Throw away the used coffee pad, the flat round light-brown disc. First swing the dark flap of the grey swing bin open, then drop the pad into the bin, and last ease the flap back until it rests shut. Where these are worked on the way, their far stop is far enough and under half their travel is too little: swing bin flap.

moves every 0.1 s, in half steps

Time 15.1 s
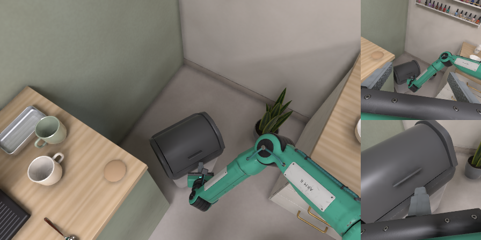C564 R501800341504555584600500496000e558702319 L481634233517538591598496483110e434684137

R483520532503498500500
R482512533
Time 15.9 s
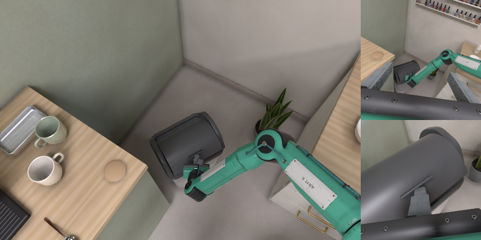C564 R497793348503557582600500497000e559696322 L481634232517538591598496483110e434684137

R498438504493500501500
R495438510493502501500
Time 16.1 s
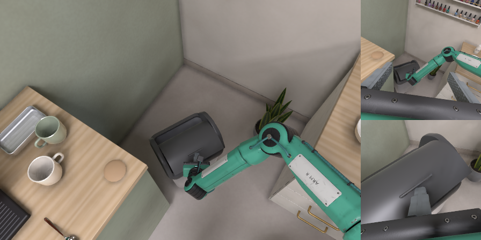C564 R497787348503560580600500497000e561691325 L481634232517538591598496483110e434684137

R494444514493502501500
R491450517494500500500
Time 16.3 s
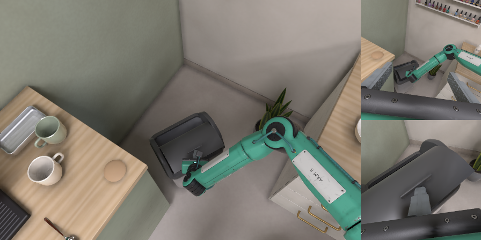C564 R496781350503562578600500496000e563688327 L481634232517538591598496483110e434684137

R489454521496500501500
R489458521496500501500
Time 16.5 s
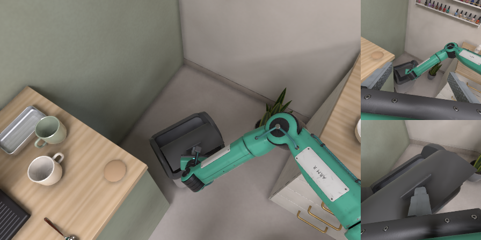C564 R495776352503564577600500496000e565685329 L481634233517538591598496483110e434684137

R489458521
R492460518e498476504
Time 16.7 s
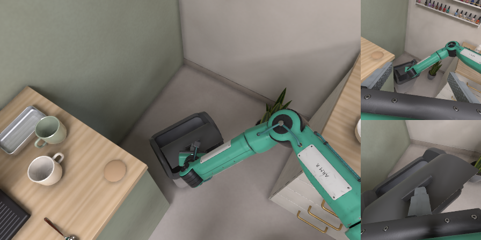C564 R494772354503565576600500496000e566682330 L481634233517538591598496483110e434684137

R494460511
R498468504
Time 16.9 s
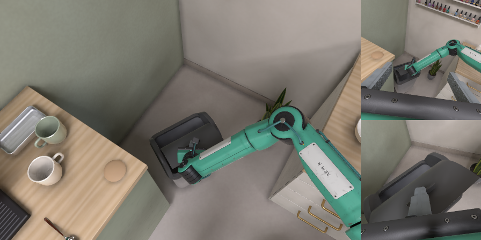C564 R493768356503564576600500496000e566679330 L481634233517538591598496483110e434684137

R500480500
hold
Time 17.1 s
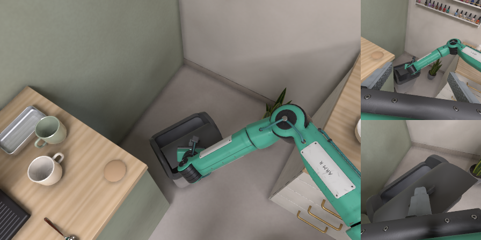C564 R493766356503564576600500496000e567678331 L481634233517538591598496483110e434684137

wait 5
R501498499
hold
hold
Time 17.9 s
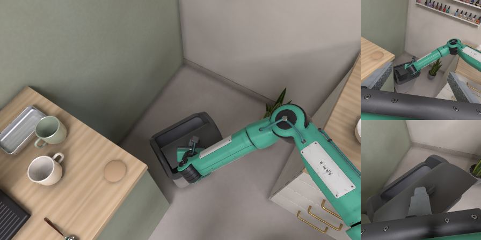C564 R493766356503564576600500496000e567678331 L481634233517538591598496483110e434684137

R499484496500496500500
R495468494501490499500
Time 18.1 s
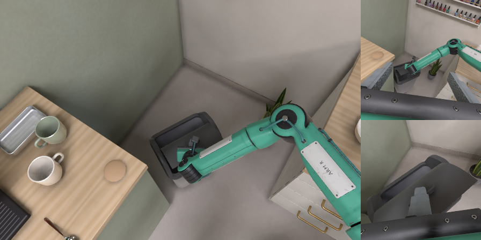C564 R493766356503564576600500497000e567677331 L481634233517538591598496483110e434684137

R490444493503482500500
R485426490504476502500
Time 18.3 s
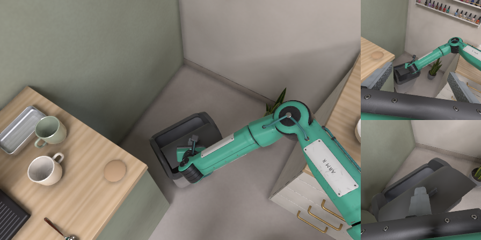C564 R491759355497564577600500504000e569674332 L481634233517538591598496483110e434684137

R481408488504470502500e529446514
R481398485504468502500e535438514
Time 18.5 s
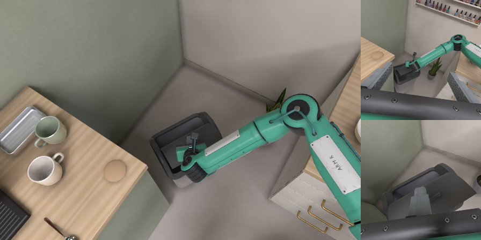C564 R489750353488562577599500515000e573668334 L481634233517538591598496483110e434684137

R481394485504468502500e539442513 Le500504500
R481394485503468500500e541446508
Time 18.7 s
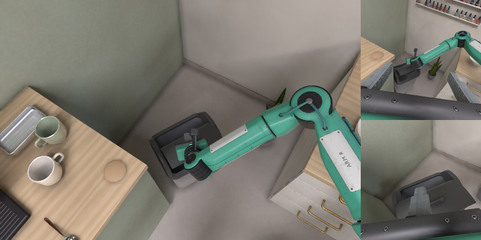C564 R487738352478561576596501527000e578661335 L481635232517538591598496483110e434684137

R478394482504470502500e542450507
R478394480503470503500e535452503
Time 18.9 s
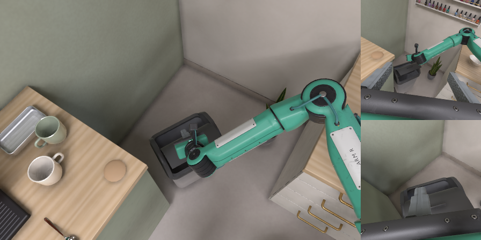C564 R485726350469560574592501538000e583656336 L481634233517538591598496483110e434684137

R478396477501470501500e534456501
R478398474501470501540e535458500
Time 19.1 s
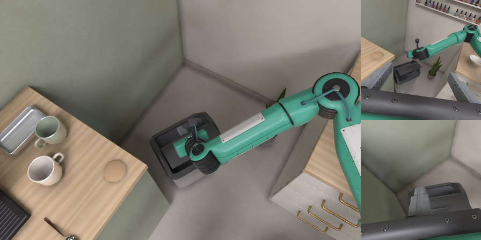C564 R482715347460559570587501549000e587650336 L481634233517538591598496483110e434684137

R474398469503470503540e527458497
R470400465501470501540e516460493
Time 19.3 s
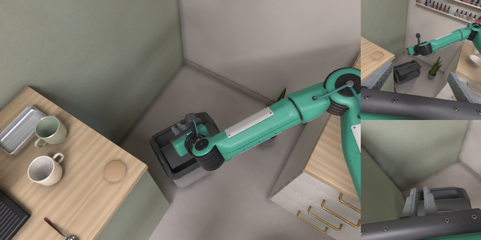C564 R480704344452558566581501558023e591645336 L481634233517538591598496483110e434684137

R463404458500470500540e507464493
R460408452500470500540e500464492
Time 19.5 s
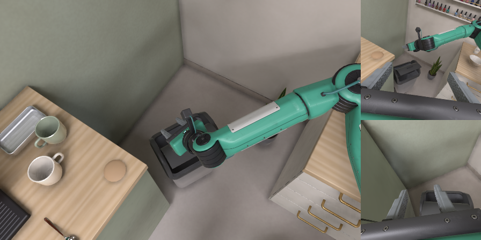C564 R476694340445558560574501567063e592641335 L481634233517538591598496483110e434684137

R455414443500470500523e490464490
R450422435499468499500e478466488
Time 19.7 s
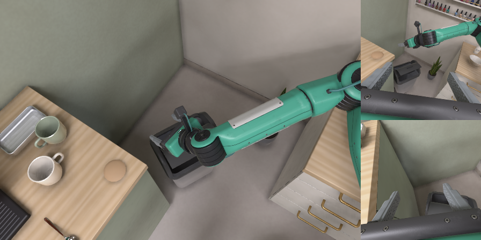C564 R472686336440558555568501573086e592637334 L481634233517538591598496483110e434684137

R446436428499468499500e468468486
R442446423499470499500e457468483
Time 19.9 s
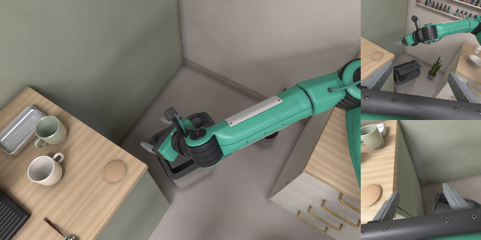C564 R465677326433559545556500583086e589633333 L481634233517538591598496483110e434684137

R437458419499472496500e447472481
R439468417497472494500e440478480
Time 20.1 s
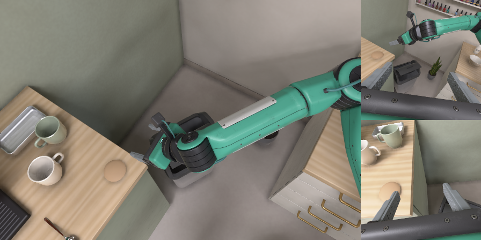C564 R458673317430561537547500588086e583630331 L481634233517538591598496483110e434684137

R442478423499476496500e443484480
R450488435500480497500e445490480
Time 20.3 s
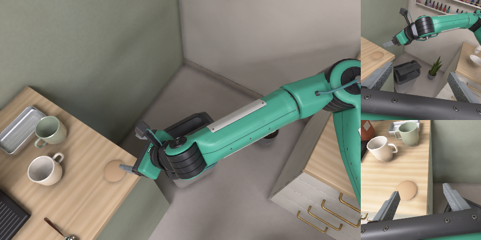C564 R451670309428562530538500592086e577627328 L481634233517538591598496483110e434684137

R463492449499484499500e458496485
R478494468499490499500
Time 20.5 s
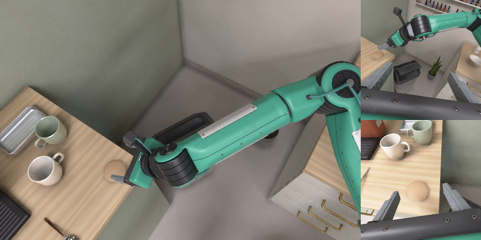C564 R446670303427563525532500595086e572627326 L481635232517538591598496483110e434684137

R491498484
hold
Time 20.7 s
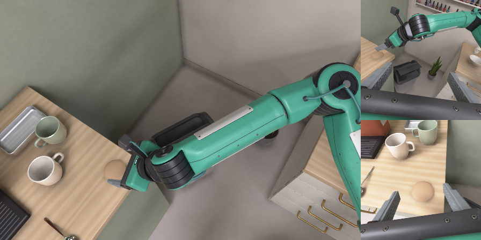C564 R445669301427564524530500595086e571626326 L481634232517538591598496483110e434684137

hold
hold
hold
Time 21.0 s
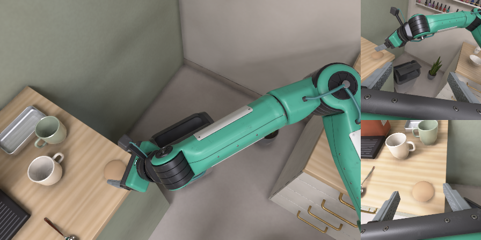C564 R445670301427564524530500595086e570626326 L481634232517538591598496483110e434684137

R496508501
R487520504
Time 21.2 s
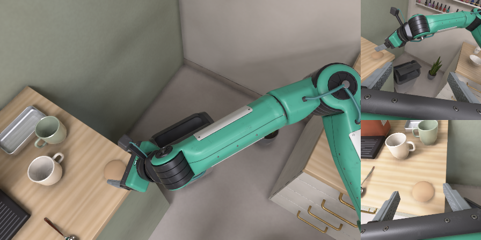C564 R445670301427564524530500595086e570627326 L481634232517538591598496483110e434684137

R477536508
R470546509
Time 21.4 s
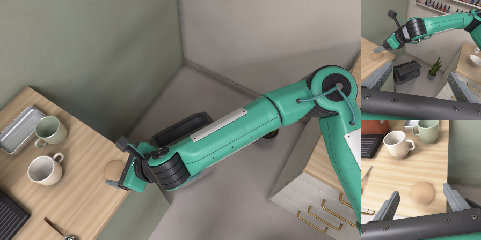C564 R442674302427564524530500595086e568629326 L481634232517538591598496483110e434684137

R470550509e465524495
R474546508
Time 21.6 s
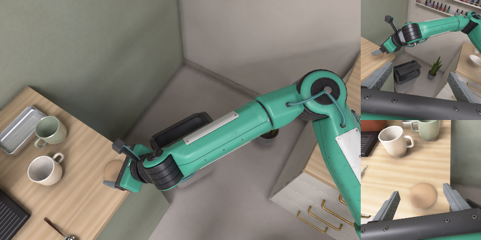C564 R438680303427564524530500595086e564632325 L481634233517538591598496483110e434684137

R481538504
R489536502
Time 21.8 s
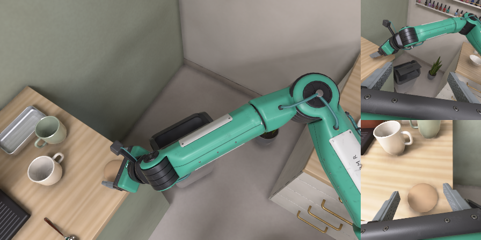C564 R436685304427564524530500595086e562634325 L481634232517538591598496483110e434684137

R494526503
R499520501
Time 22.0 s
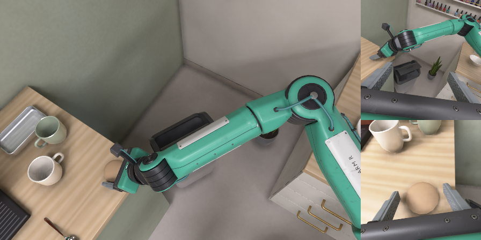C564 R435688304427564524530500595086e561636325 L481634232517538591598496483110e434684137

hold
R501502499
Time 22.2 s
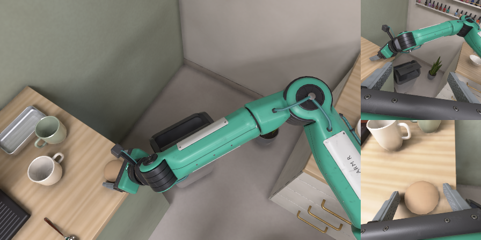C564 R435690304427564524530500595086e560637325 L481634232517538591598496483110e434684137

hold
R501498499500500500460
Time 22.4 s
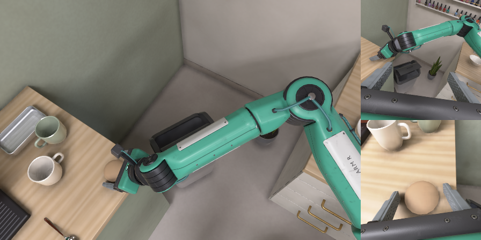C564 R435690304426564524530500595086e560637325 L481634232517538591598496483110e434684137

R501498499499500499460
R503498500500500500460
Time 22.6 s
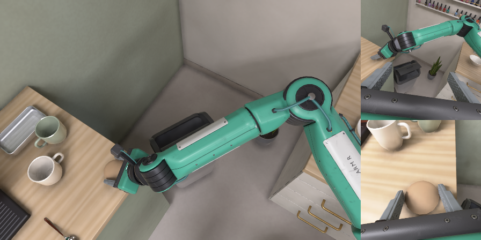C564 R435690304427564523530500595066e560637325 L481634232517538591598496483110e434684137

R503498500500500500460
R501498499500500500490
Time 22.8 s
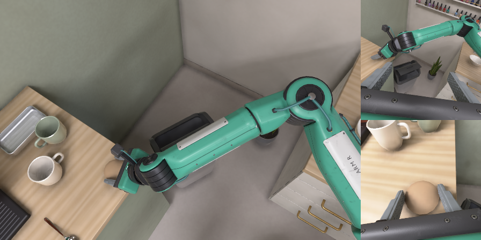C564 R435690304427564523530500595066e560637325 L481634232517538591598496483110e434684137

R501498499500500500490
R501488499500500500490
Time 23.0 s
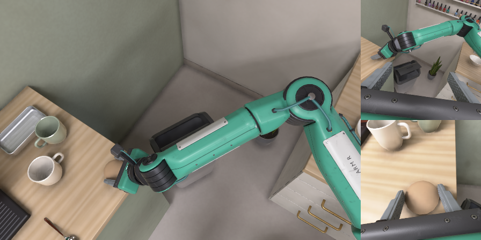C564 R435690304427564523530500595066e560637325 L481634232517538591598496483110e434684137

R503470500e502484496
R503450500e504474493
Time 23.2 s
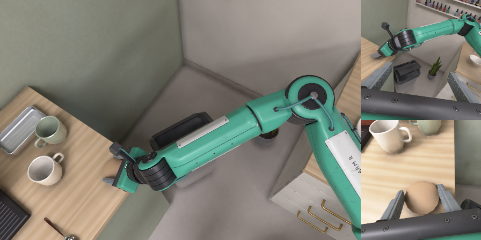C564 R435686304427564523530500595066e561635325 L481634233517538591598496483110e434684137

R501436499e504474493
R501440499e502476493
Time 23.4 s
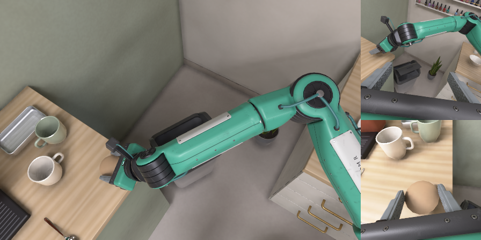C564 R435679304427564523530500595066e562632324 L481634232517538591598496483110e434684137

R501454499e502480493
R501472499
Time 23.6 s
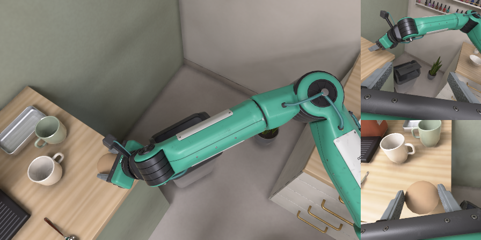C564 R435675304427564523530500595066e562630324 L481635232517538591598496483110e434684137

hold
hold
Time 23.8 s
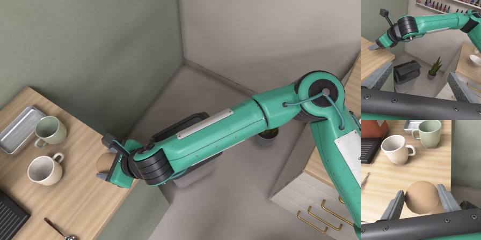C564 R435674304427564523530500595066e562629323 L481634232517538591598496483110e434684137

hold
hold
R510496510499502501500
